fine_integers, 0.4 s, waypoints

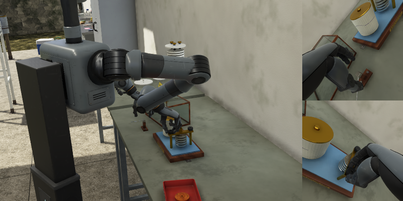R 449 -96 128, 0 1 -100, 87 -50 -1, 17, tips 17 27 124, 25 61 124, 6 60 124, -13 42 57. L 548 225 92, 0 0 -100, -62 78 0, 64, tips 17 -6 124, 27 -87 125, 6 -87 124, -16 -87 121. Base. Camera -630 -1216 837, 61 71 -34, 74 -67 -6
44910,-9587,12757,-27135,-15667,-58,1680,1655,2744,12369,2481,6122,12405,560,6026,12393,-1349,4221,5690,54770,22505,9223,-10343,29645,-40,6447,1655,-621,12394,2721,-8695,12518,560,-8741,12443,-1620,-8730,12116,0,0,0

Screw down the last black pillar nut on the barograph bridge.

44916,-9671,12833,-31051,-5480,-26,202,1918,4850,11640,2386,5200,12086,560,5213,12026,-1326,4144,5739,54812,22447,9173,-10344,29652,-37,6443,1649,-655,12395,2682,-8684,12517,560,-8746,12439,-1607,-8783,12115,0,0,-4
